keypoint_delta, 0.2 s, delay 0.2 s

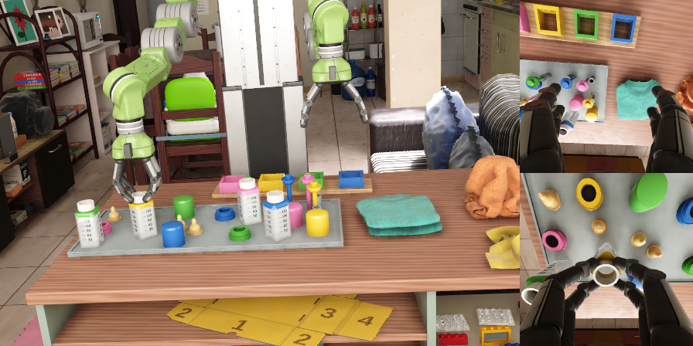R -321 481 1437, 0 100 0, 100 0 -6, 20, tips 18 -19 147, 18 17 147, -18 17 147, -18 -18 147. L 152 364 1555, 0 100 1, 100 0 -5, 126, tips 18 74 147, 18 -74 147, -18 -74 147, -18 74 147. Base. Camera 594, -2 30 95, 100 8 0

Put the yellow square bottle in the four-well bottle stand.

R500500500519500499481500501t500511495i500482492m500482492r500518492 L500500500500500500500500500 B500500500
